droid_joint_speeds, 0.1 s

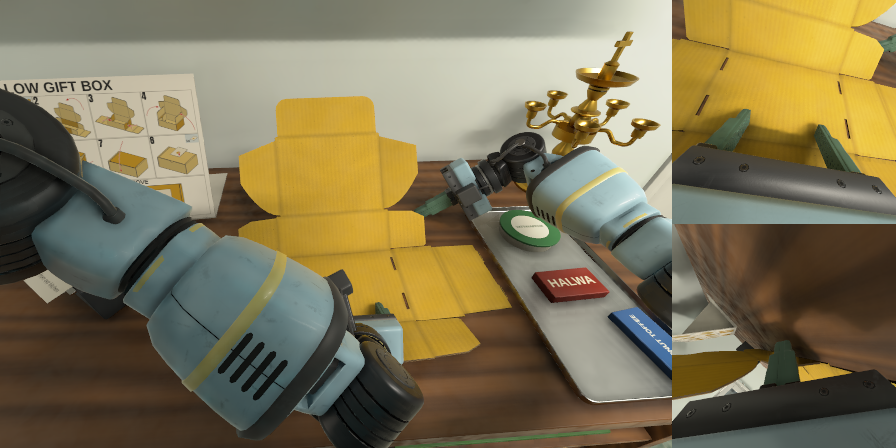R joints 101 39 -61 51 -60 79 -149, 665 -259 41, 9 80 -60, -41 -52 -75, 0. L joints 138 -8 -121 115 -135 83 -48, 467 -68 18, 79 -7 -61, -9 -100 0, 90. Torso joints 340. Base. Head -8 41. Camera 217 -12 428, 74 -11 -66, -14 -99 0

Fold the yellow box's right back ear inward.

[0.02, -0.18, -0.14, -0.11, -0.17, 0.10, -0.04, 1.00, 0.00, 0.00, 0.00, 0.00, 0.00, 0.00, 0.00, 0.18, 0.000, 0.000, 0.000, 0.00, 0.00, 0.00]
